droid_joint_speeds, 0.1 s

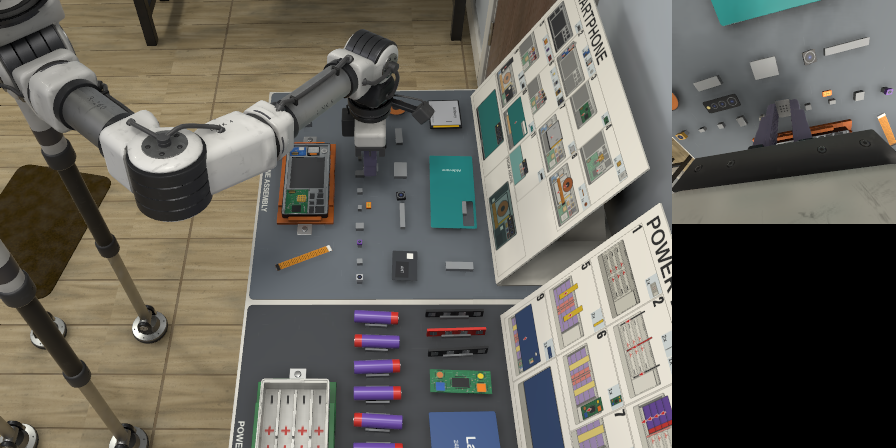R joints 52 95 -97 106 93 -82 55, 730 -2 36, 0 -1 -100, -4 -100 1, 18. Torso joints 602. Base. Camera 705 -830 936, -3 61 -79, 100 0 -4

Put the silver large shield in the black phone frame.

[0.40, 0.06, 0.00, 0.53, -0.08, -0.07, 0.13, 0.87, 0.000, 0.000, 0.000, 0.00]
